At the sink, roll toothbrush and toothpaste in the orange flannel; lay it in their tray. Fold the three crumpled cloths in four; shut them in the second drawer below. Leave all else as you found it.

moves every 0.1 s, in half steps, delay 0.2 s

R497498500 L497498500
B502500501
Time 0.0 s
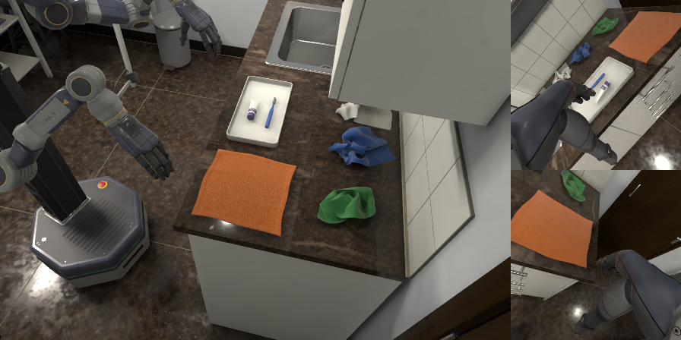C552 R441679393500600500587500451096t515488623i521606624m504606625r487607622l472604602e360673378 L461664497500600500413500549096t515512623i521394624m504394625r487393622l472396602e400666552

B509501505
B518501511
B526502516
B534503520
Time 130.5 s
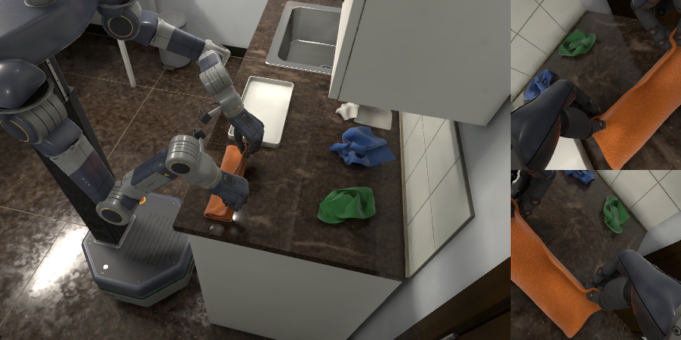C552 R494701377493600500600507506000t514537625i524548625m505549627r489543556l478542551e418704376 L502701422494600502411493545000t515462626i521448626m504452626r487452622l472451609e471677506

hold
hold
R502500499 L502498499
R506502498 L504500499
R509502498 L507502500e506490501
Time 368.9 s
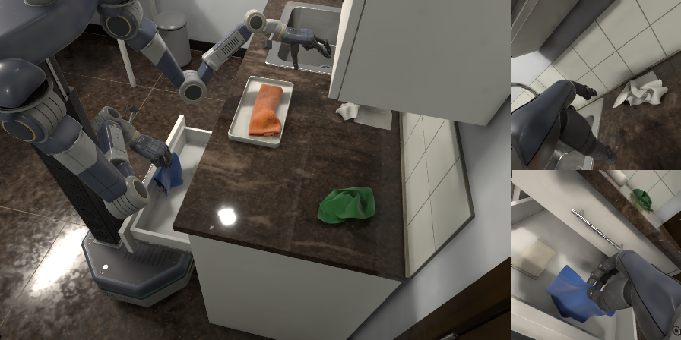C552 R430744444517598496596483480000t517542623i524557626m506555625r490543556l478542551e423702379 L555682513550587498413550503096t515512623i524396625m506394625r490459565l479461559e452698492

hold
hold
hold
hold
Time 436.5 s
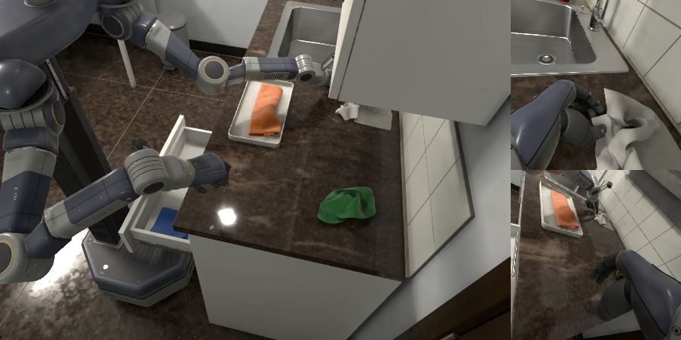C552 R481680378513598512572482567034t515522624i524572625m506571626r490540566l478539559e395665320 L592709503571565472475486404016t515469624i524438626m506438625r490460566l479461559e474668468

L495498496t499499500i500502500m500503500r500500501l500500501
L495498496t500497500i500504500m500504500
Lt500500501i500501501m500500501
Lt501495499i500502499m500502499r500500499l500500499
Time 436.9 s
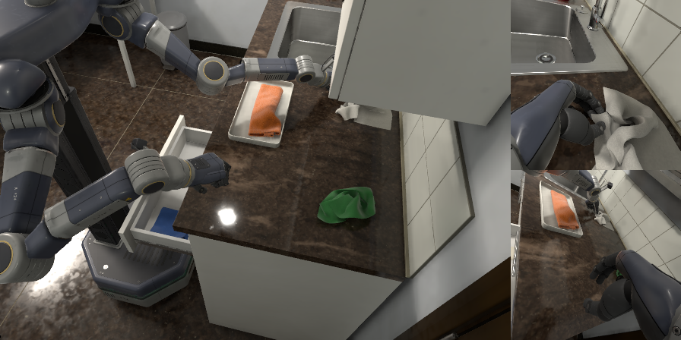C552 R481680378513598512572482567034t515522624i524572625m506571626r490540566l478539559e395665320 L592709502571565472475486404008t515465624i524441625m506441625r490460566l479461559e473668468

Lt501488496i499506498m500506497r500500497l501500497
Lt502484494i499508497m500509496
L497498500r500500497l501499497
Lm500504498r500500497
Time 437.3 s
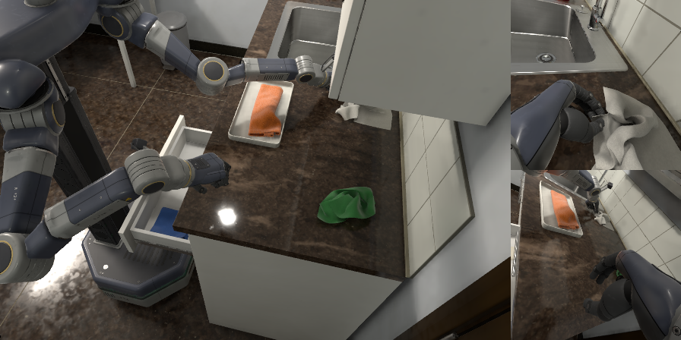C552 R481680377513598512572482567034t515522624i524572625m506571626r490540566l478539559e395665320 L592709502571565472475486404000t516458622i523445624m506446623r490460564l479461558e473668467

Lm499504498r500500497l500500498
Lr500500497l500500498
Lr500500497l500500498
Ll500499498
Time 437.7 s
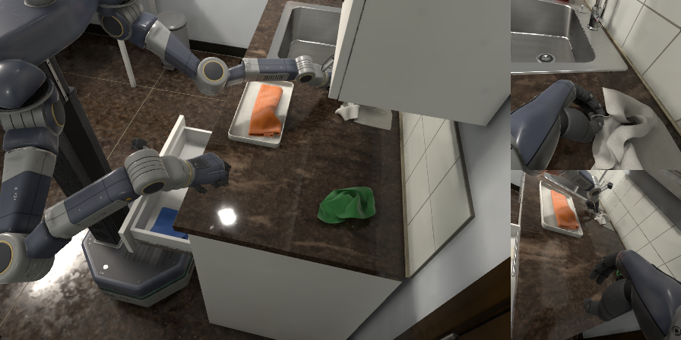C552 R481680377513598512572482567034t515522624i524572625m506571626r490540566l478539559e395665320 L592709502571565472475486404000t516457622i524445624m506446623r490460560l479460555e473668467

Lr500499498l500499498
Lr500499498l500499498
hold
Lr499499499l500499499
hold
L497498502r499499499
Lr500498499
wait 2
R498496501503502500500 L492486503e501488492
R499494498507506502500 L490472503
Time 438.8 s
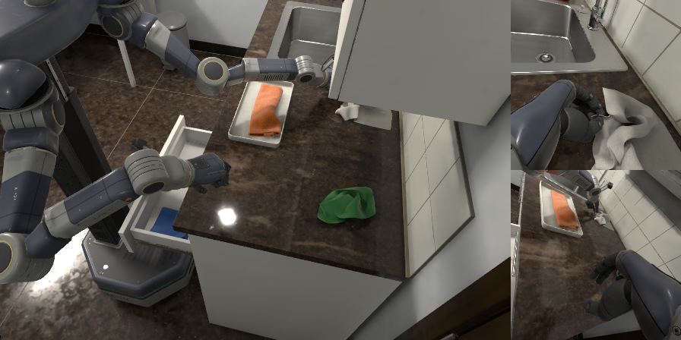C552 R481680377513598512572482567034t515522624i524572625m506571626r490540566l478539559e395665320 L592709502571565472475486404000t516457622i524445624m506446623r490457556l478458551e473668467

R499494498511510502500 L486460501
R499494498511510502500i500499500 L481454502
R500494497513510500500 L480448500
R500494497513512500500 L478446501
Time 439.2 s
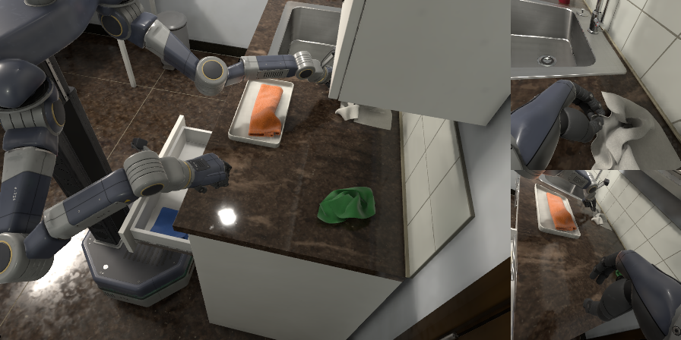C552 R481679377512598517575480563034t515522624i524572625m506571626r490540566l478539559e394666320 L590704502571565472475486404000t516457622i524445624m506446623r490457556l478458551e473665464

R500492497516514501500e487510503 L478448501
R499492498516514501500i500501500m500499500 L478452501
R499492498516514501500i500500501m500500499 L480454503502502499500
R500492497518514501500m500500499 L480460503504504499500e497482482
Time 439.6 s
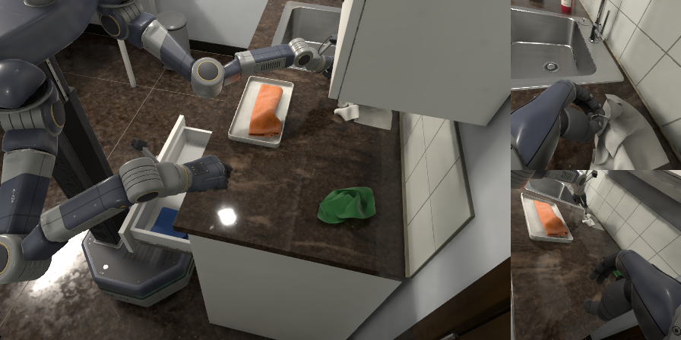C552 R482678377513596526581474553033t515523624i524571625m506571626r490540566l478539559e391669321 L586693502571565472475486404000t516457622i524445624m506446623r490457556l478458551e471662457

R499492496520516500500i500499500m500501500 L480464500507508500500
R499492496520516500500 L478464501512510499500
R498492497520516500500 L476466501516514498500
R499492498521518501500 L476466501519516495500
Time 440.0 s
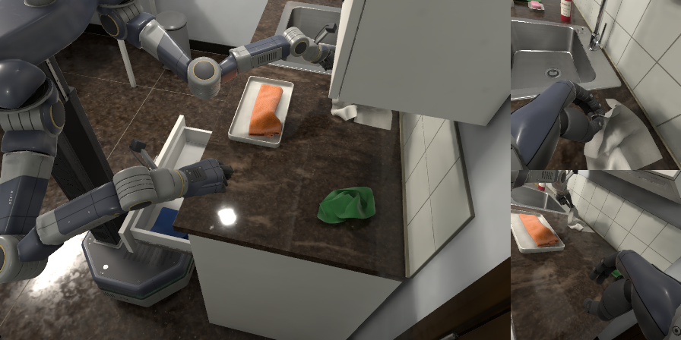C552 R482676376516592536585469542033t515523624i524571626m506571625r490540566l478539559e387673323 L582685502570565472473488404000t516457622i524445624m506446623r490457556l478458551e470659453

R499492498521518501500t500501500m500499500 L476466501522520496500
R499492498520518500500 L476466501525522496500
R500492497522518499500 L476468501525522496500
R499492498523518500500e481522517 L474470502525522496500
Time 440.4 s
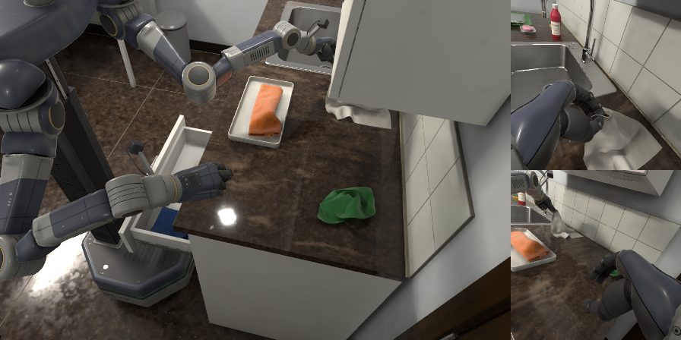C552 R482674376521584549591464522033t515523624i524570625m506571625r490540566l478539559e382679327 L577677502568568473460504408000t516457622i524445624m506447623r490457556l478458551e467660449

R498494497523518500500e481520517 L476466501526524495500
R498494497522518499500 L476466498526526495500
R499492498522518499500 L476466498525524496500
R497492500523518500500 L477466500525522496500
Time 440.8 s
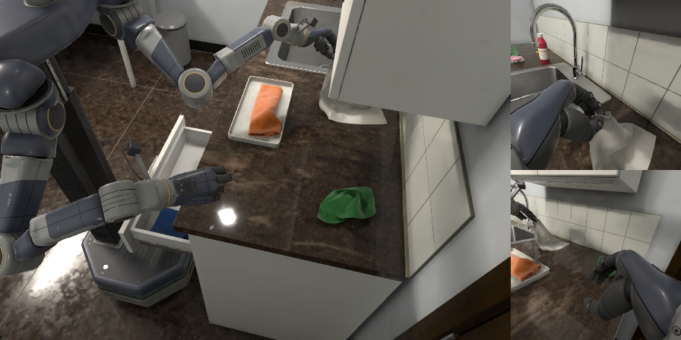C552 R483672375529575559592462503032t515523624i524570625m506571625r490540566l478539559e378684331 L572669502566571475445523419000t516457622i524445624m506447623r490457556l478458551e464665449

R497494500523518500500 L479464499524522495500
R497494500522518499500 L478462497522522496500e503506510
R499494498522518499500 L479460496520520497500
R497494500522518499500 L481458495519520495500
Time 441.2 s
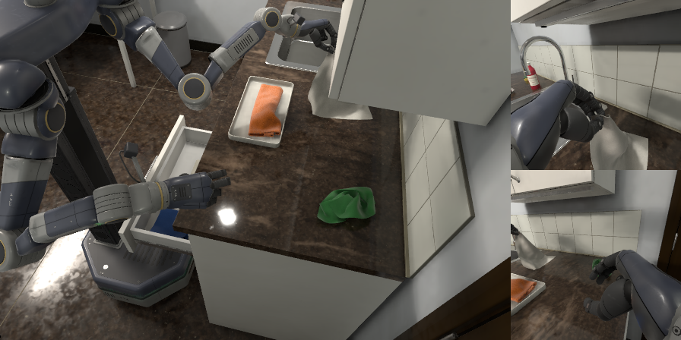C552 R483671375538564567591463483032t515523624i524570625m506571625r490540566l478539559e374690338 L567662501564573478434539436000t516457622i524445624m506447623r490457556l478458551e463670451

R497494500520518497500t500504499i500497499m500498499r500500499l501500499 L480456493522520496500
R497496502520518497500t500499500i500499500m501500500r500500501l501500500 L478452491522522496500
R498498501520518497500t500503500i500498500m500498500r500500499e491526544 L478450491522522496500
R497498500519516498500t500499501i500501501m500500501r500500501 L480448490524522495500
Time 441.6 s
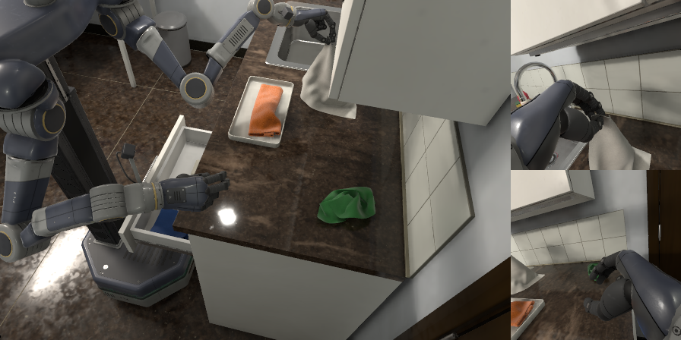C552 R484669374549552570587465465031t515524624i524570625m506570625r490540566l479539559e371697347 L563653499563575480426550454000t516457622i524445624m506447623r490457556l478458551e465670453

R497498500518516497500i500501500 L480448487524522495500
R496498501516514495500i500501500 L480450487522520496500
R497498502513512497500 L484458489518518497500e516478508
R497498502510510497500e516526563 L487464490514514499500
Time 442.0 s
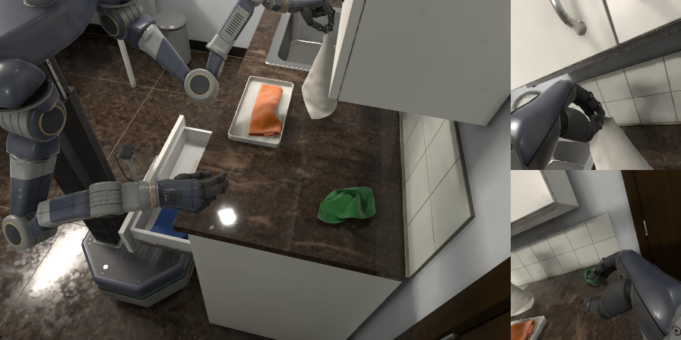C552 R484668374559540570580470449030t515525624i524569626m506569626r490540566l479539559e369703358 L558642496563576484422559477000t516457622i524445624m506447623r490457556l478458551e468668457

R497498502509508496500e549538616 L487468490512512499500
R497498500509508496500 L486468488512512499500
R497498502508508497500 L484466489512514499500
R496500505508508497500e574494633 L485466487512514499500
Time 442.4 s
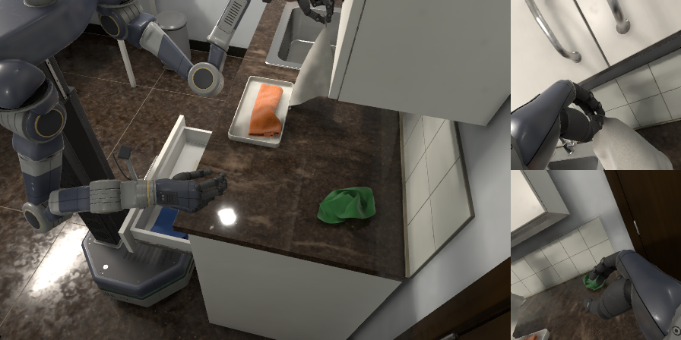C552 R484668374566531568575473440030t515524625i524570625m506570626r490540567l479539559e374710376 L555633494562577486422562494000t516457622i524445624m506447623r490457556l478458551e471664458

R495502506511510494500e549482611 L484462482512514499500
R494502505511512492500e524478590 L480458477512512499500
R494502505510512490500e505474576 L477460477509510498500
R494502505509514488500e495472569 L478464474506510501500
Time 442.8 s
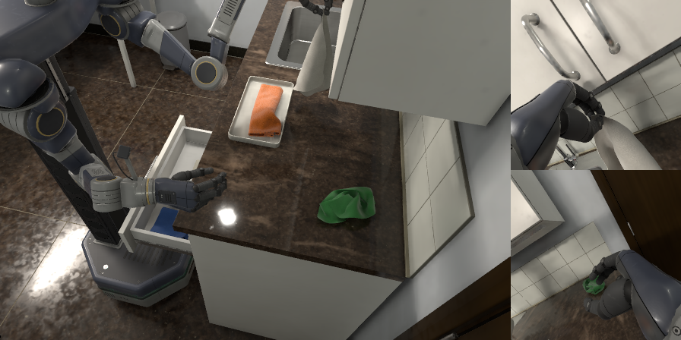C552 R484667374572524565569475432030t515524625i524570625m506570626r490540567l479539559e390709407 L553626491561578487422562508000t516457622i524445624m506447623r490457556l478458551e474659460

R493502508507514487500 L480468470504508502500
R493504510507514487500 L480470465502506503500t501491497
R493502510506514485500 L480470460
R493502510506514485500 L478470454500504503500
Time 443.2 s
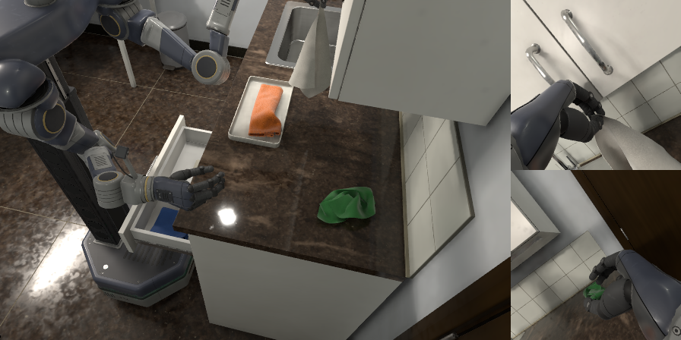C552 R483668375580513559560475424030t515524625i524570625m506570626r490540567l479539559e390703425 L548618485560579487423562517000t516457622i524445624m506447623r490457556l478458551e475654459

R493504510507514482500 L476472448501504504500m500505498
R493504513505514484500 L475472444501504502500i498506498
R493504513505514484500 L475476441501504502500t501491496e484486469
R494504512505512484500 L475478441
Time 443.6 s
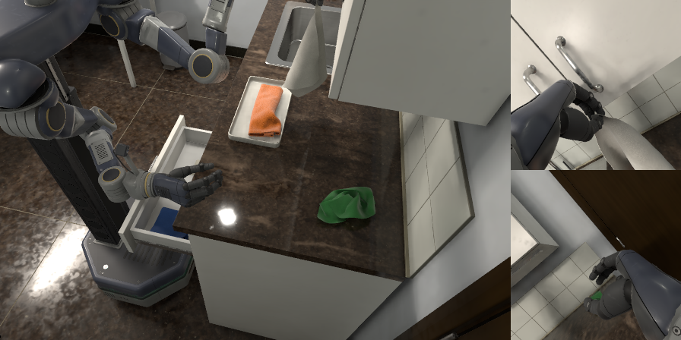C552 R483668377587500550548472417030t515524625i524570625m506570626r490540567l479539559e387693439 L544612475557581486422559519000t516456622i524445624m506446623r490457556l478458551e474650455

R493504510503512485500 L475480438500502503500
R493504510502512486500 L475482438
R494502512502510486500 L472486441500502500500
R494502512502510486500 L472490443500502500500
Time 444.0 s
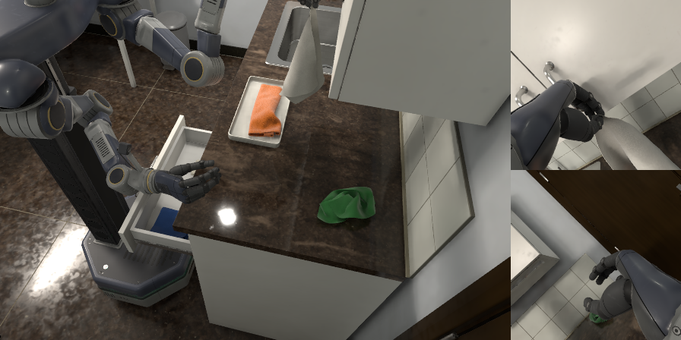C552 R482669380591488541536470412030t515524625i524570625m506570626r490540567l479539559e385685447 L539607462556582485421558521000t515457622i523445624m506447623r490457556l478458551e470648448

R494502509500510487500 L473494445
R496502508500508490500 L473496442
R496502505501506492500 L471496439
R495500504501504494500e498498501 L467496437e468506471
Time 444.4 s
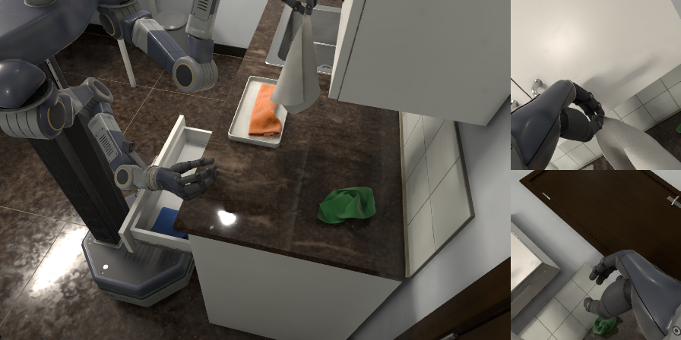C552 R481669382592478533525468409030t515524625i524570625m506570626r490540567l479539559e386678452 L533605449555582484421558522000t515457622i523445624m506447623r490457556l478458551e466648443

L466496436
R496498501499500498500 L465496434
L466498436
L469498443
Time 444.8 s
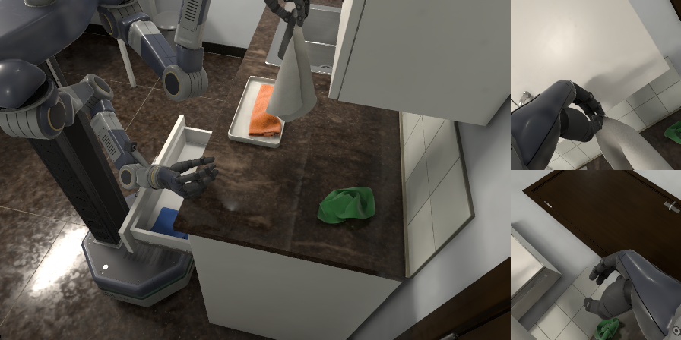C552 R480669383592474530521468408030t515524625i524570625m506570626r490540567l479539559e386677453 L527605435555582484421558522000t515457622i523445624m506447623r490457556l478458551e459650437

L480498465
R498500501
hold
hold
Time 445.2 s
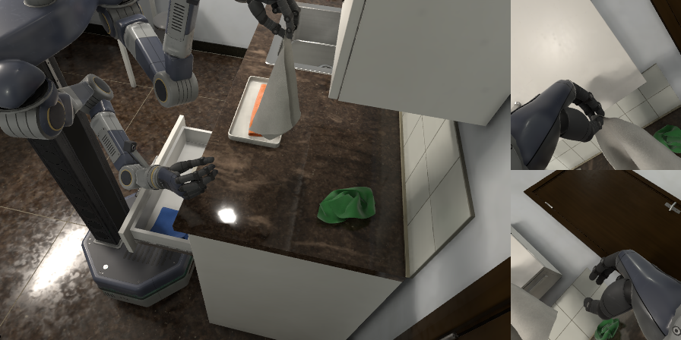C552 R480669383592474530521467408030t515524625i524570625m506570626r490540567l479539559e386677453 L521604423555582484421558522000t515457622i523445624m506447623r490457556l478458551e454651433

hold
hold
hold
hold
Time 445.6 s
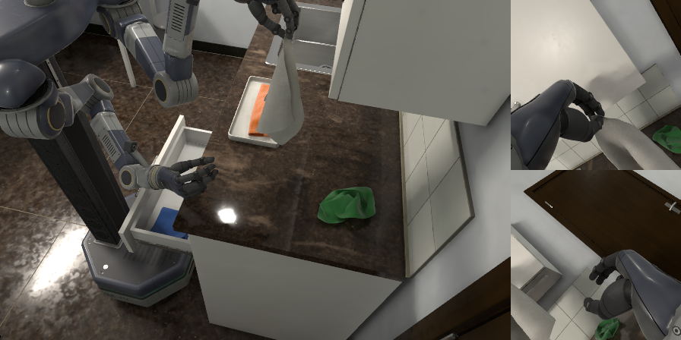C552 R480669383592474530521467408030t515524625i524570625m506570626r490540567l479539559e386677452 L521605423555582484421558522000t515457622i523445624m506447623r490457556l478458551e454651433

hold
L483498475
L472498451
L469498443
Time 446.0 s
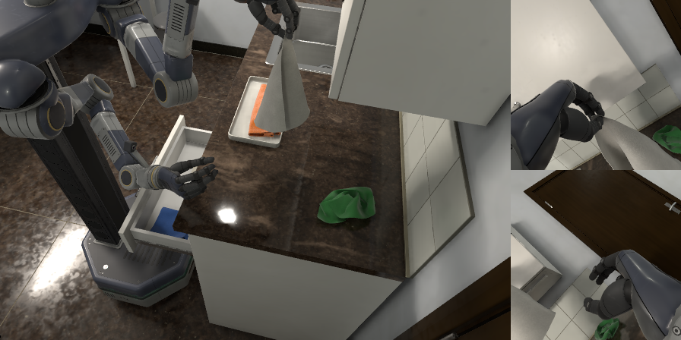C552 R480669383592474530521467408030t515524625i524570625m506570626r490540567l479539559e386677452 L521604423555582484421558522000t515457622i523445624m506447623r490457556l478458551e454651433

L470498447
L474498457
L479498463
L484498472
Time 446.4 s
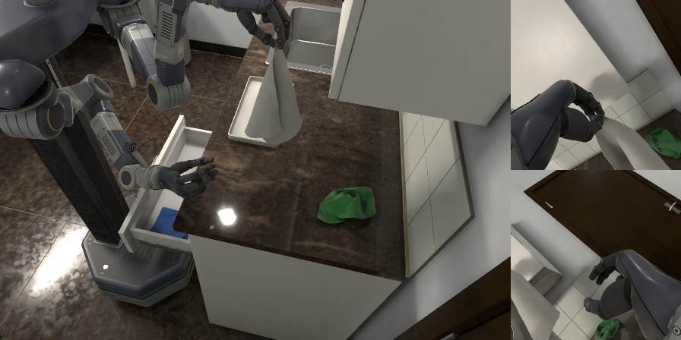C552 R480669383592474530521467408030t515524625i524570625m506570626r490540567l479539559e386677453 L516604412555582484421558522000t515457622i523445624m506447623r490457556l478458551e450652430

L487498480
L491498492
hold
hold
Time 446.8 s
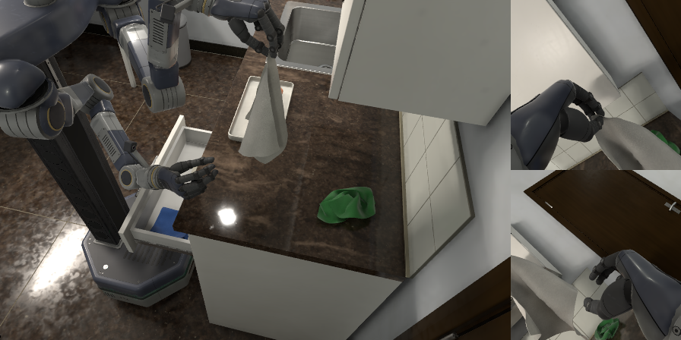C552 R480669383592474530521467408030t515524625i524570625m506570626r490540567l479539559e386677452 L512604405555582484421558522000t515457622i523445624m506447623r490457556l478458551e447652428

L498500501
hold
hold
hold
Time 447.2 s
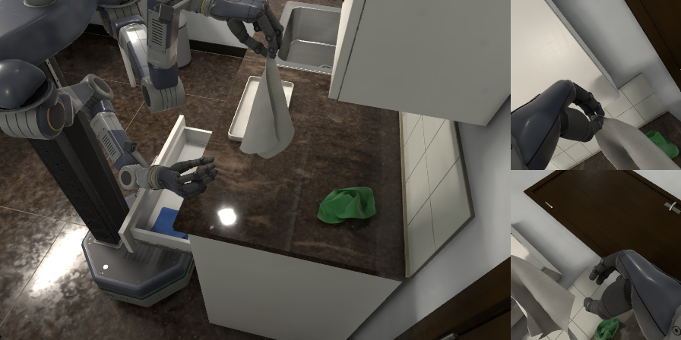C552 R480669383592474530521467408030t515524625i524570625m506570626r490540567l479539559e386677452 L512604404555582484421558522000t515457622i523445624m506447623r490457556l478458551e447652428

L498500501
hold
hold
hold
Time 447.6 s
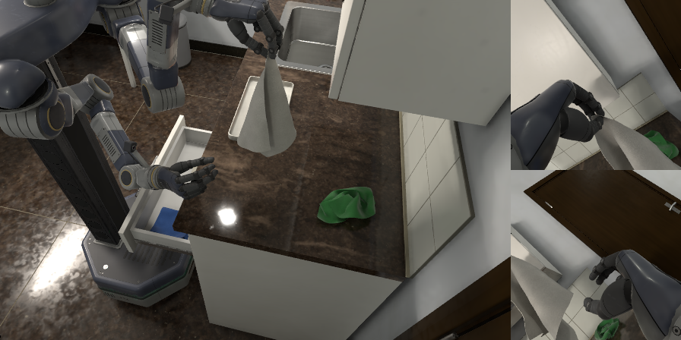C552 R480669383592474530521467408030t515524625i524570625m506570626r490540567l479539559e386677452 L512604404555582484421558522000t515457622i523445624m506447623r490457556l478458551e447652428

hold
hold
hold
hold
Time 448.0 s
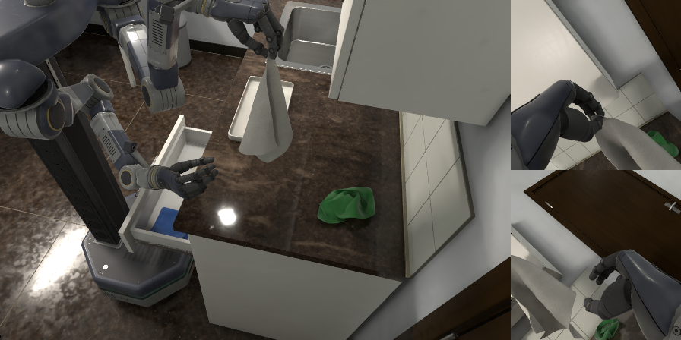C552 R480669383592474530521467408030t515524625i524570625m506570626r490540567l479539559e386677452 L512604404555582484421558522000t515457622i523445624m506447623r490457556l478458551e447652428

hold
hold
hold
hold
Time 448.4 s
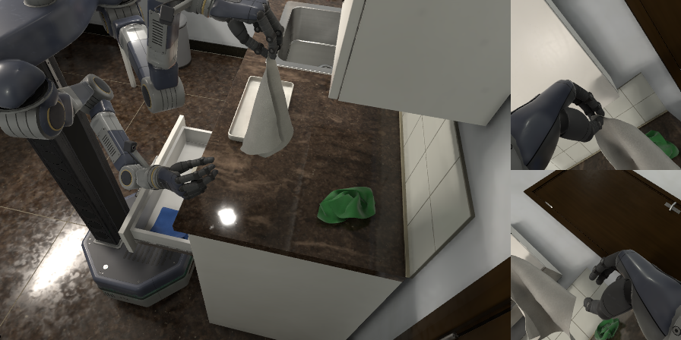C552 R480669383592474530521467408030t515524625i524570625m506570626r490540567l479539559e386677452 L512604404555582484421558522000t515457622i523445624m506447623r490457556l478458551e447652428

hold
hold
hold
hold
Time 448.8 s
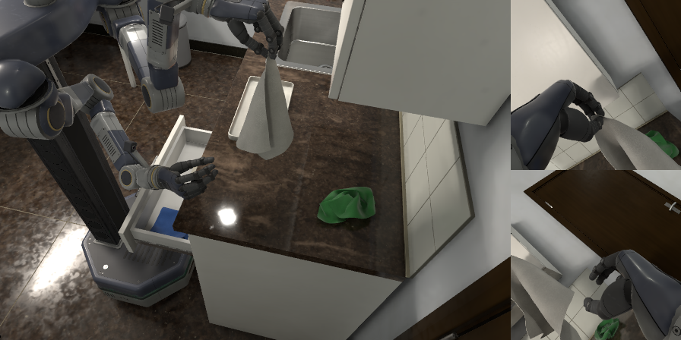C552 R480669383592474530521467408030t515524625i524570625m506570626r490540567l479539559e386677452 L512604404555582484421558522000t515457622i523445624m506447623r490457556l478458551e447652428

hold
hold
hold
hold
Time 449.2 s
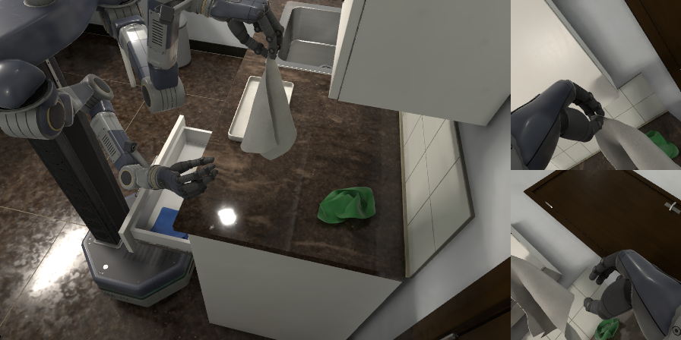C552 R480669383592474530521467408030t515524625i524570625m506570626r490540567l479539559e386677452 L512604404555582484421558522000t515457622i523445624m506447623r490457556l478458551e447652428

hold
hold
hold
hold
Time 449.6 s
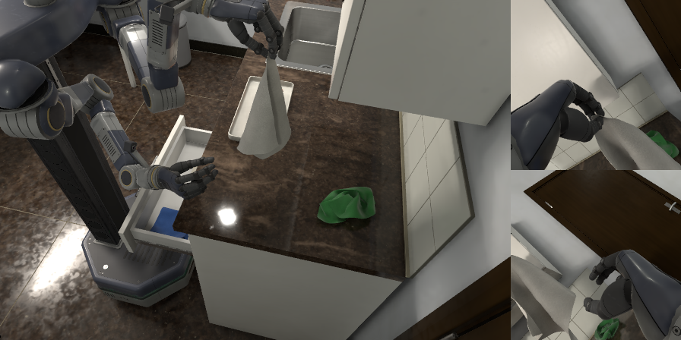C552 R480669383592474530521467408030t515524625i524570625m506570626r490540567l479539559e386677452 L512604404555582484421558522000t515457622i523445624m506447623r490457556l478458551e447652428

hold
hold
hold
hold
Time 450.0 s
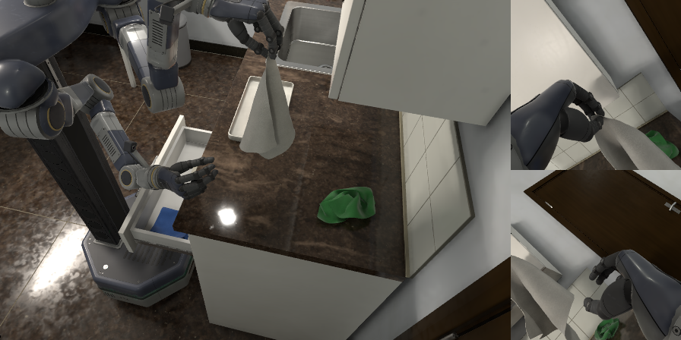C552 R480669383592474530521467408030t515524625i524570625m506570626r490540567l479539559e386677452 L512604404555582484421558522000t515457622i523445624m506447623r490457556l478458551e447652428

hold
hold
hold
hold
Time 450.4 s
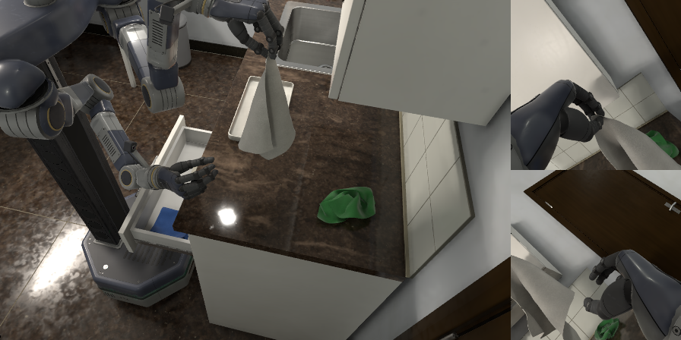C552 R480669383592474530521467408030t515524625i524570625m506570626r490540567l479539559e386677452 L512604404555582484421558522000t515457622i523445624m506447623r490457556l478458551e447652428

hold
hold
hold
hold
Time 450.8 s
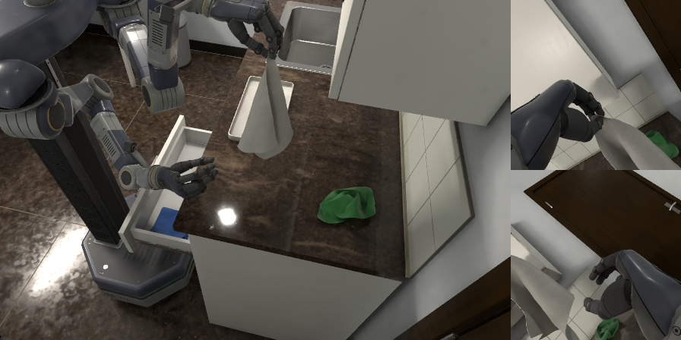C552 R480669383592474530521467408030t515524625i524570625m506570626r490540567l479539559e386677452 L512604404555582484421558522000t515457622i523445624m506447623r490457556l478458551e447652428

hold
hold
hold
hold
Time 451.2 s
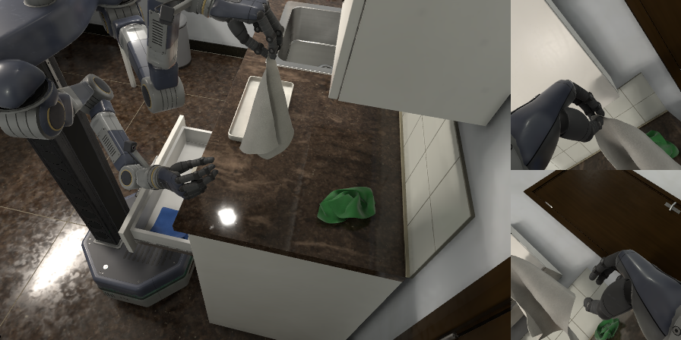C552 R480669383592474530521467408030t515524625i524570625m506570626r490540567l479539559e386677452 L512604404555582484421558522000t515457622i523445624m506447623r490457556l478458551e447652428

hold
hold
hold
hold
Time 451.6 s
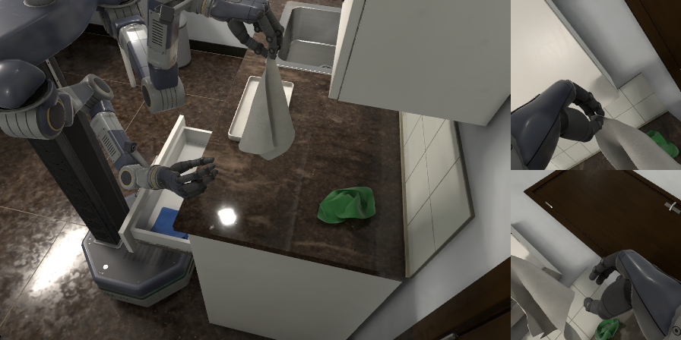C552 R480669383592474530521467408030t515524625i524570625m506570626r490540567l479539559e386677452 L512604404555582484421558522000t515457622i523445624m506447623r490457556l478458551e447652428

hold
hold
hold
hold
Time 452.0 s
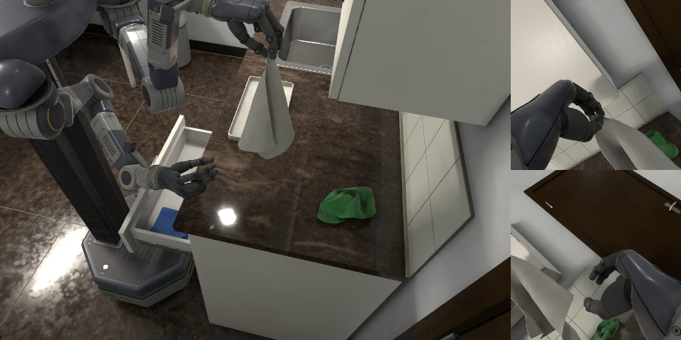C552 R480669383592474530521467408030t515524625i524570625m506570626r490540567l479539559e386677452 L512604404555582484421558522000t515457622i523445624m506447623r490457556l478458551e447652428

hold
hold
hold
hold
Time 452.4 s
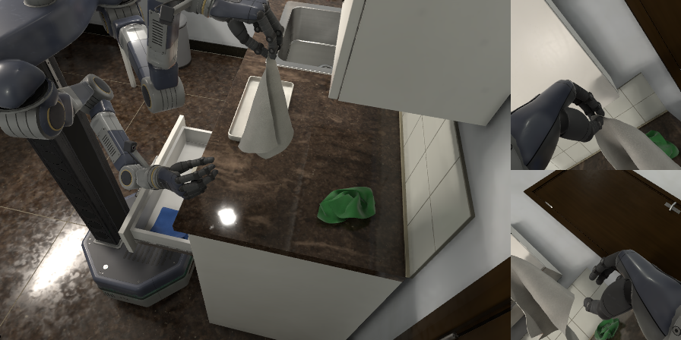C552 R480669383592474530521467408030t515524625i524570625m506570626r490540567l479539559e386677452 L512604404555582484421558522000t515457622i523445624m506447623r490457556l478458551e447652428

hold
hold
hold
hold
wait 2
